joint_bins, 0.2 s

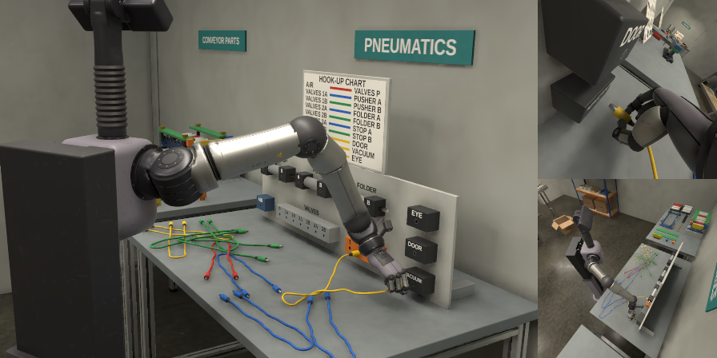R joints 122 46 -2 83 89 52 -21, 432 -531 884, 24 -15 -96, -55 -84 -1, 4, tips 16 26 90, 15 48 92, 6 38 52, -8 36 47. Torso joints 825. Base. Camera -932 -947 1488, 85 48 -23, 50 -87 1

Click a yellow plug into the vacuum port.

138 130 119 140 110 117 129 0 128 128 128 128 128 128 128 128 128 128 128 128 128 128 128 128
